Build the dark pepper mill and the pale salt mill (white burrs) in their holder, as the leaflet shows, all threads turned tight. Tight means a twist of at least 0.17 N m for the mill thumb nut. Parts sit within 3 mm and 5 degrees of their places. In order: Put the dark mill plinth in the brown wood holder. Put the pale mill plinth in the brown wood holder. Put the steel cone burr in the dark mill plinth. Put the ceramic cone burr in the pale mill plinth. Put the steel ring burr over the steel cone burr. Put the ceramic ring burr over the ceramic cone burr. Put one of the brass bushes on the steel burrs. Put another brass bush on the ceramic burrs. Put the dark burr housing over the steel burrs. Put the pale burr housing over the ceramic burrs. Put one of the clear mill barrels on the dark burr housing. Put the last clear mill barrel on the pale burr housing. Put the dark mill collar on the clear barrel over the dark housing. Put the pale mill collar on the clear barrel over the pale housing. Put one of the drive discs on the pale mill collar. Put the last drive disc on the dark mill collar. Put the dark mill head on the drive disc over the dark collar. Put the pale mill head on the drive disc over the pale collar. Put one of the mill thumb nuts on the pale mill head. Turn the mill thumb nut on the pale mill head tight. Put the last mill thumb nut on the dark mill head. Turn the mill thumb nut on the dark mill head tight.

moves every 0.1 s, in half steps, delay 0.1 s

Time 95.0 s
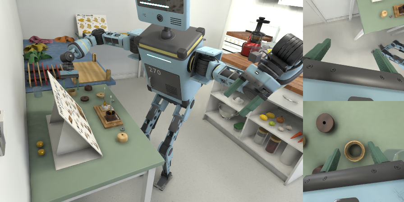C529 R386665549519587454408500461071e414591635 L574576391450586497495500600110e625582444

R500516500
hold
hold
R500500500500500500460
R500500500500500500460
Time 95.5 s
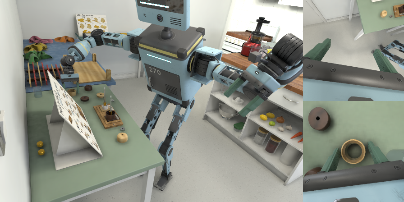C529 R386668549519587454408500461071e413591634 L574576391450586497495500600110e625582444

R500500500500500500460
R500500500500500500460
R500500500500500500490
R500500500500500500490
R500500500500500500490
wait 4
R510478494
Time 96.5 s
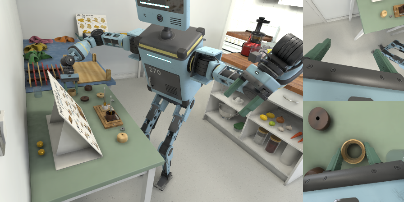C529 R385668549519587454408500461053e413591634 L574576391450586497495500600110e625582444

R521454487
R539440474500494500500
R556434463500490500500
R571430450500488500500
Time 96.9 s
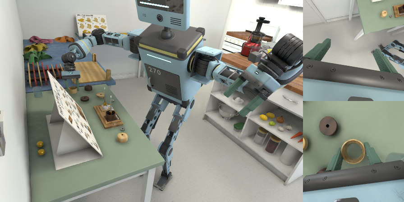C529 R392658545520587454409500459053e414590636 L574576391450586497495500600110e625582444

R580430447500488500500
R583430443500488500500
R585430443500488500500
R585432443500488500500
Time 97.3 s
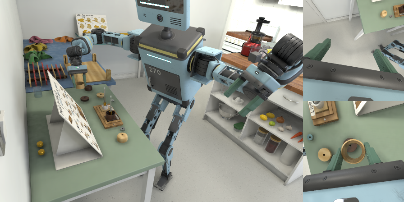C529 R409643533524587456413499451053e412589631 L574576391450586497495500600110e625582444

R587434442499486498500e476482449
R587436442499486498500
R588438439500488500500
R585450443500488500500
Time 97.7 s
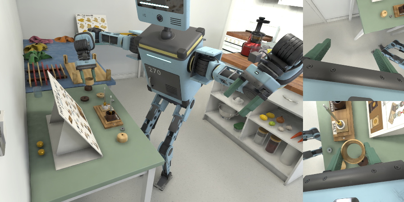C529 R428629521528587459418500443053e407585618 L574576391450586497495500600110e625582444

R582462446500488500500
R573480452500488500500
R563498458500488500500
R546520469497490499500e497498449
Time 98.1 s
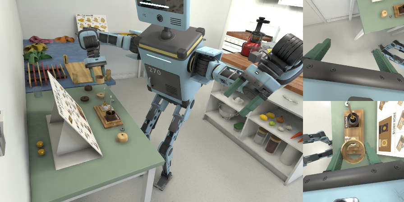C529 R445622510532587462424500435053e404582602 L574576391450586497495500600110e625582444

R529540480497492499500e498504473
R516568492
R506594498
R501608502
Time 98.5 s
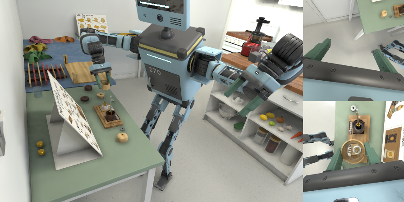C529 R451633506534587463427499432053e403586598 L574577391450586497495500600110e625582444

R499606503
R501586502
R501560502e502518493
R500532500
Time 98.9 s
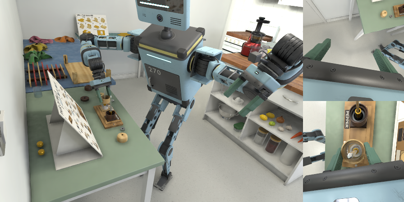C529 R451654506534586463427499432053e404594597 L574576391450586497495500600110e625582444

hold
hold
hold
hold
R496500501489500489500
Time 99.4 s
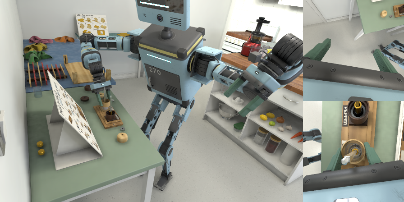C529 R451656506534587463427499432053e404594596 L574576391450586497495500600110e625582444

R493500503481500480500
R491504504485500484500
R496506501493500494500
R503504497
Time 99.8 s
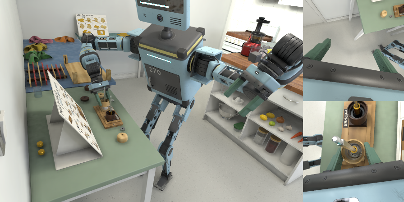C529 R450657507542579455427500432053e404596603 L574576391450586497495500600110e625582444

R506504493
R505504496501500502500
R502506499504500505500
R502508499509500507500
